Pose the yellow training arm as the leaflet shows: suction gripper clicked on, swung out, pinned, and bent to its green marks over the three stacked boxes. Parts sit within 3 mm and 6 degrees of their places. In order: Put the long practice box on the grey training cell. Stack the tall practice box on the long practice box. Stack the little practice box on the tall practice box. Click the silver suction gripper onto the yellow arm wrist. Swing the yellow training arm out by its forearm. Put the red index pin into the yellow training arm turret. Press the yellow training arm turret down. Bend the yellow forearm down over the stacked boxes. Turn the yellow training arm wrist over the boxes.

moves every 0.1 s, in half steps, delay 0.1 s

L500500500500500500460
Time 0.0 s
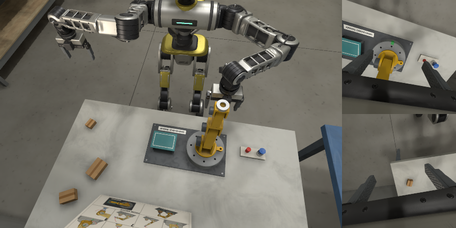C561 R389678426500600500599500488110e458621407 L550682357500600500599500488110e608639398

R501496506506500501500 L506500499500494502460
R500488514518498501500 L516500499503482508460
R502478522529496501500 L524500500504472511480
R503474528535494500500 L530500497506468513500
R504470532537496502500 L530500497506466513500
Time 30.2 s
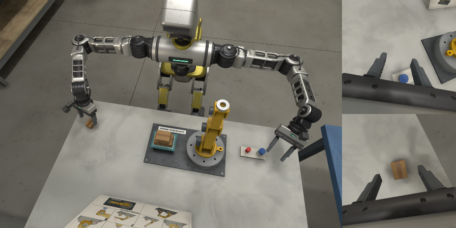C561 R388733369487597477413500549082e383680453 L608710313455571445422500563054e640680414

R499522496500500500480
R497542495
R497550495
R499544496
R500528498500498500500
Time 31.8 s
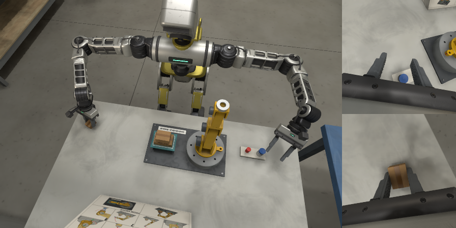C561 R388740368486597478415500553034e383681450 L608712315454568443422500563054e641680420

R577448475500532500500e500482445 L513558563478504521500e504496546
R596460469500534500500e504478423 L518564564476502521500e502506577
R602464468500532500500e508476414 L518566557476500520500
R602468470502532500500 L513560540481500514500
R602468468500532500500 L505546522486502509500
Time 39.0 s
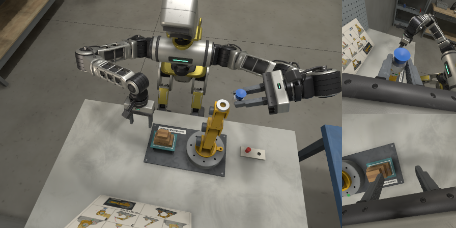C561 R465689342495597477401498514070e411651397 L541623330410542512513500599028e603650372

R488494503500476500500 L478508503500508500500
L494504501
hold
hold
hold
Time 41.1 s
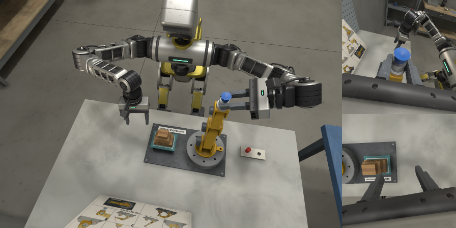C561 R463689342498597477400498500070e409652399 L537630331410541517518500598028e606655372

L502496498
hold
hold
L502496498500498500540
L502496498500498500540
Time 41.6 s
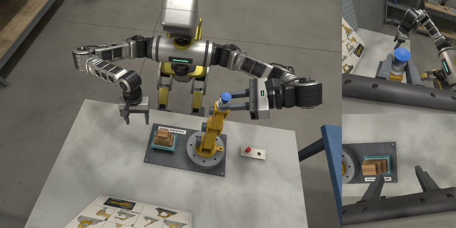C561 R463688342498597477400498500070e409652398 L537629330411542517518499598046e605654372

L500498500500500498526
hold
L498508500497500497500
L498522500496500489500
L496546501496500482500
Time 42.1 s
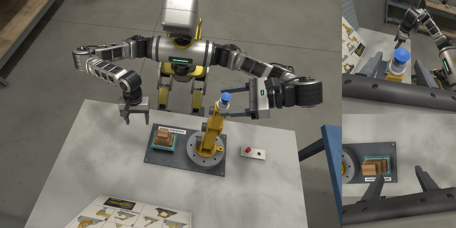C561 R463688342498597477400498500070e409652398 L537631330412546516518500598072e605653372

L495576503497500484500
L498596500498500490500
L502600500
L500588500500500498500
L500570502e527532513
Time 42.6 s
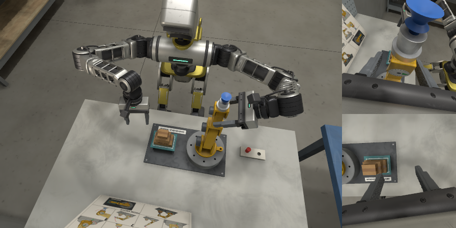C561 R463688342498597477400498500070e409652398 L536654330416553515518500598072e613664374

L500544502e516514509
hold
L500504500
hold
hold
L500500500500500500460
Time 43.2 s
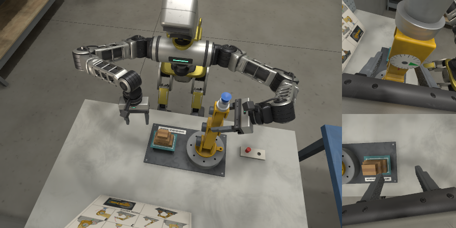C561 R463688342498597477400498500070e409652398 L536659331417553515518500598072e615666375

L500500500500500500460
L500500500500500500460
L500500500500500500490
L500500500500500500490
L500500500500500500490
L500500500500494500500
L500500498500484500500
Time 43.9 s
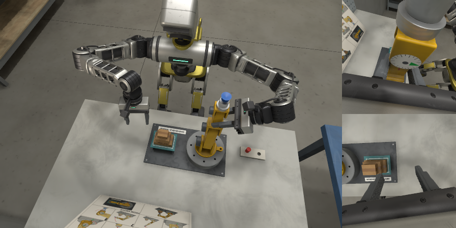C561 R463688342498597477400498500070e409652398 L536659331416553515518500598036e616666375

L499500496500472500500
L501500496500466500500
L501500496500462500500
L501500496500462500500
L501500496500462500500
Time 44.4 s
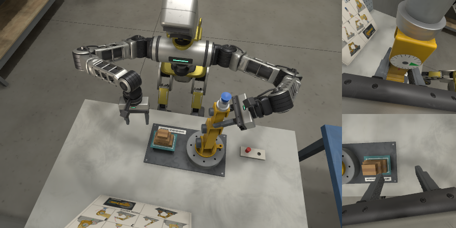C561 R463688342498597477400498500070e409652398 L536659330416553492491500600036e623667383

L501500496500462500500
L503500497500462500500
L503500497500462500500
L503500497500462500500
L503500497500462500500
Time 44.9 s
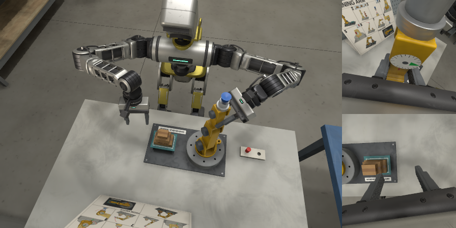C561 R463688342498597477400498500070e409652398 L536659328423553464458500591036e627666389

L503500497500462500500
L504500499500462500500e503480512
L504500499500462500500
L504500499502460498500
R500500500 L504500499502460498500
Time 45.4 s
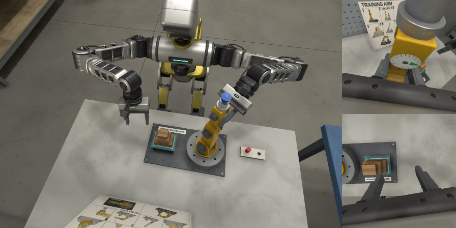C561 R463688342498597477400498500070e409652398 L537659327440552440429500571036e627661390

L504502499500462500500
L504500501500462500500
L504502501502462500500
L504502501502462498500e473462487
L504502501502462498500
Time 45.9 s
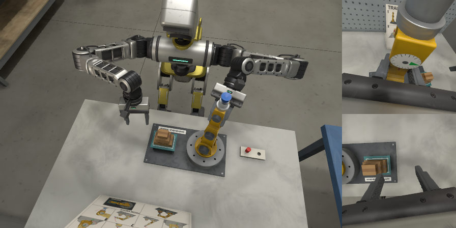C561 R463688342498597477400498500070e409652398 L538659327463552423410500543036e622654387

L504500501502464498500
L505500503502468498500
L503500503502478500500
L503500503502488500500
hold
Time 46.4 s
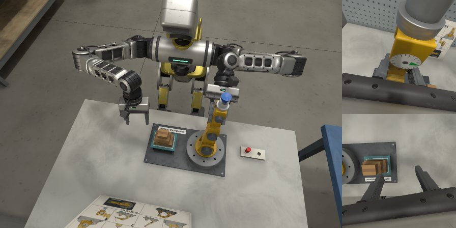C561 R463688342498597477400498500070e409652398 L538659326484552416402500518036e616648384

hold
L501500504502498500522
hold
hold
hold
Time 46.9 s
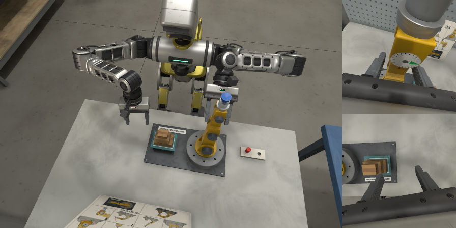C561 R463688342498597477400498500070e409652398 L538659327485553416401500517058e616648384

R498500500500498500500 L501500504
R492496502500488500500 L506500529500502498500
R486494503502476500500 L518502554500504500500
R483490506502468500500 L547508557502514502500
R480490504500462500500 L577520543505526503500
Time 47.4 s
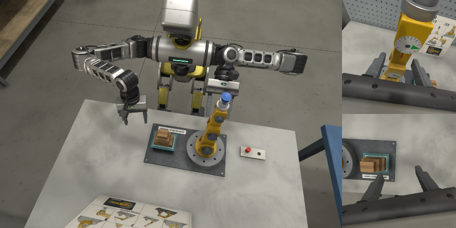C561 R460687343502597478401498485070e407653400 L543660336482553417402499522058e622651389

R478488505500460500500 L596532527505534505500
R478490505502460500500e485504516 L596542516505536505500
R478490505502462500500 L590554507505538505500
R477490505500462500500 L584566499505538505500
R477490507500460500500 L576576492503536505500
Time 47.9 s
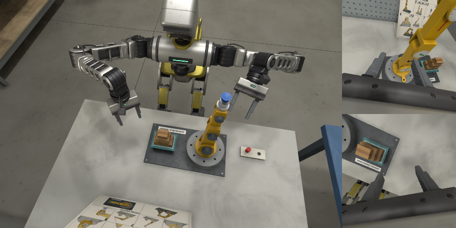C561 R454684344510598480413498450070e402655404 L567672340453555431415493552058e640679417

R477490507500460502500 L567584488499536504500e505558572
R477490507502460502500 L560590483499534504500
R478490505502460500500 L555592480497532505500
R477490505502460500500 L549598479497532503500
R477488507500462500500 L547598480494532501500
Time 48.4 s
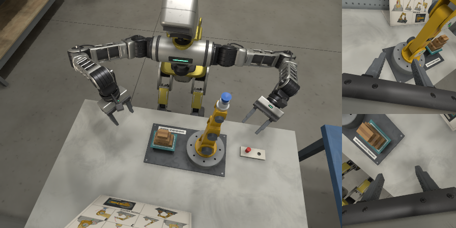C561 R448681345516598486437499422070e400657406 L583696336432551448435490575058e641689430

R477490507502462500500 L545598480494530501500e499504484
R477490507502460500500 L543600481492530500500
R477490507500460500500 L545598482489530498500
R477490507500462500500 L548594488489530498500
R479492507502466500500e503492503 L546576494489526498500
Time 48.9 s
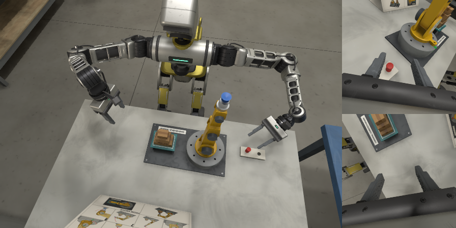C561 R442679347520598493469500405070e399658406 L595722331419548465458495591058e641686422

R483494506502472502500e504484507 L536556498489520498500e495478458
R491494504500484502500 L520530500e497484474
R496496501500494500500
hold
L498500500500500500500
